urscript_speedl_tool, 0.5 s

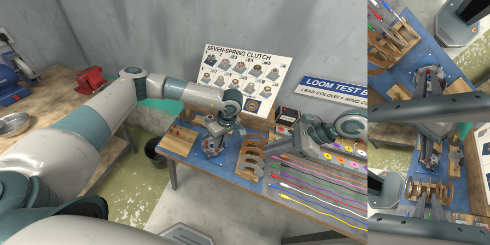R 346 515 318, -45 87 21, 43 0 90, 18. L 155 563 370, 0 100 0, -86 -1 -52, 12. Base. Camera 632, 0 74 68, 100 0 0

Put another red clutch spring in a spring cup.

speedl(in_tool([0.000, 0.000, 0.000, 0.00, 0.00, 0.00]), a=5) # right
rq_move(219) # right
speedl(in_tool([0.001, 0.001, 0.015, 0.00, 0.00, 0.00]), a=5) # left
rq_move(239) # left
set_base([0.000, 0.000, 0.000])
